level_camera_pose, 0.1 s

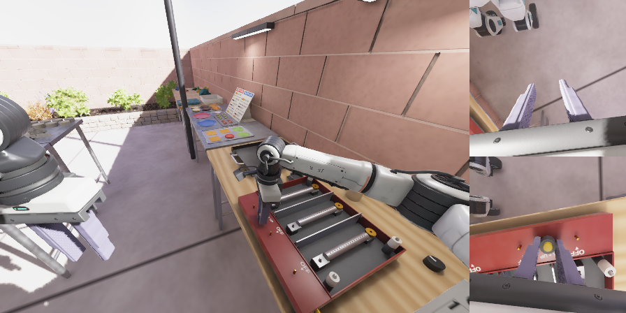R 94 455 351, 0 100 1, -5 -1 100, 29. L -278 315 162, 0 100 0, -100 0 -3, 47. Base. Camera 1380, 0 52 85, 100 0 0
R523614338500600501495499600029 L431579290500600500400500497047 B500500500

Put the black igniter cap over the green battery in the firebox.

R523614338501600501543499590023
